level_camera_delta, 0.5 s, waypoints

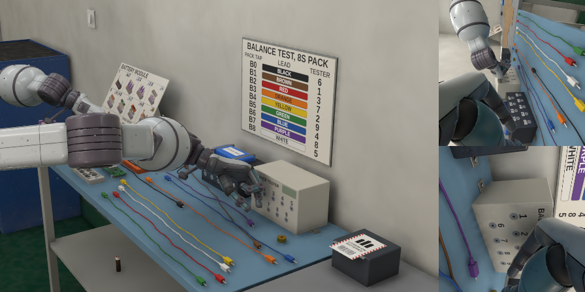R 89 690 1519, 43 60 -67, 87 -10 47, 6, tips 21 39 153, 23 77 155, 9 55 93. L -331 600 1880, 69 61 39, -55 9 83, 5, tips 21 -40 153, 24 -76 155, 8 -55 93. Base. Camera 763, 0 32 95, 100 0 0

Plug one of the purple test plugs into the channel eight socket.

R489520526499501501501t501500500i500500500m500500499 L500500500500500500499t500500500i500500500m500500501 B500500500
